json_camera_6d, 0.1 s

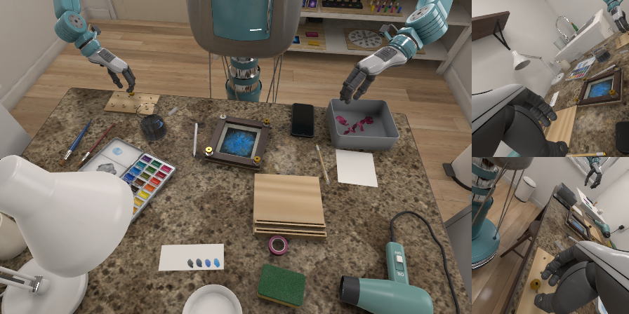R -381 -243 963, 0 60 80, 93 30 -23, 23, tips 15 28 125, 24 65 125, 6 66 125. L 300 -159 729, -28 71 64, 78 -21 58, 36, tips 14 -21 124, 21 -72 126, 4 -72 125. Base. Camera 672, 0 -60 -80
{"right": {"position": [-0.381, -0.243, 0.963], "rotation": [0.374, -0.738, 0.561, 0.927, 0.299, -0.225], "gripper": 0.023, "thumb": [0.015, 0.028, 0.125], "index": [0.024, 0.065, 0.125], "middle": [0.006, 0.066, 0.125]}, "left": {"position": [0.300, -0.159, 0.729], "rotation": [-0.551, -0.667, 0.501, 0.784, -0.210, 0.584], "gripper": 0.036, "thumb": [0.014, -0.021, 0.124], "index": [0.021, -0.072, 0.126], "middle": [0.004, -0.072, 0.125]}, "base": [0.000, 0.000, 0.000]}

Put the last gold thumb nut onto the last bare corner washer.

{"right": {"position": [-0.379, -0.242, 0.965], "rotation": [0.375, -0.738, 0.562, 0.927, 0.300, -0.225], "gripper": 0.023, "thumb": [0.015, 0.028, 0.125], "index": [0.024, 0.066, 0.125], "middle": [0.006, 0.066, 0.125]}, "left": {"position": [0.300, -0.159, 0.729], "rotation": [-0.551, -0.668, 0.500, 0.784, -0.210, 0.584], "gripper": 0.036, "thumb": [0.015, -0.021, 0.124], "index": [0.021, -0.072, 0.126], "middle": [0.004, -0.072, 0.125]}, "base": [0.000, 0.000, 0.000]}
